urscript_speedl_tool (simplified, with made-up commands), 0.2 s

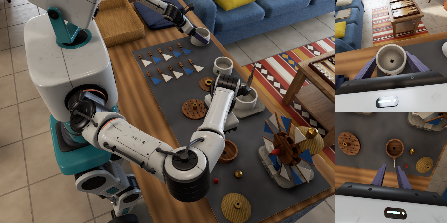R 156 790 490, 0 100 0, 38 0 -92, 38. L 176 904 1209, 66 71 26, 36 1 -93, 101. Base. Camera 1770, -1 79 61, 100 1 0

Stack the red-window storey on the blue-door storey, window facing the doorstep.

right: speedl(in_tool([0.000, 0.000, 0.000, 0.00, 0.00, 0.00]), a=5)
right: rq_move(179)
left: speedl(in_tool([0.024, -0.006, -0.024, 0.32, -0.01, -0.31]), a=5)
left: rq_move(75)
set_base([0.000, 0.000, 0.00])
